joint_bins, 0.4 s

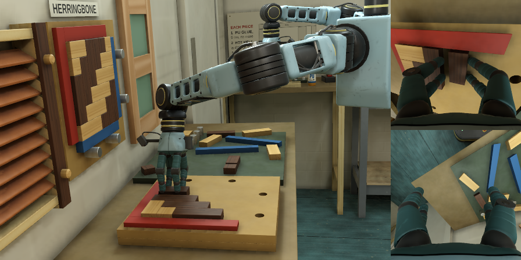R joints 107 45 -94 94 102 -97 -40, 494 -196 248, 0 0 -100, 0 100 0, 112, tips 19 -66 131, 19 66 131, -19 66 131, -19 -66 131. L joints 92 91 -108 105 -106 86 -44, 361 517 66, -12 24 -96, 48 -84 -27, 41, tips 18 29 131, 19 -28 131, -19 -28 131, -19 28 131. Torso joints 750. Base. Camera -368 1252 462, 64 -73 -24, -76 -64 -7

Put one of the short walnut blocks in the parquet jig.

128 128 128 127 128 128 127 255 128 128 128 128 128 128 128 128 128 128 128 128 126 132 130 124 127 127 119 94 128 128 128 128 128 128 128 128 128 128 128 128 128 128 128 128
